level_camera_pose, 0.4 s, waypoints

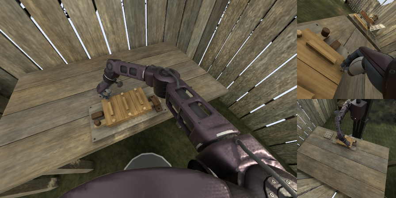R -241 463 343, 0 100 0, -92 0 -40, 0, tips 11 33 104, 20 41 105, 5 42 103, -8 34 51, -17 34 47. Base. Camera 537, 0 81 58, 100 0 0
R440616336500600500408500460000t500500500i500500500m500500500r500500500l500500500 B500500500

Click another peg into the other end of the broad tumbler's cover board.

R453610339500600500406500466007t502492501i501511501m500512502r500500502l500499503
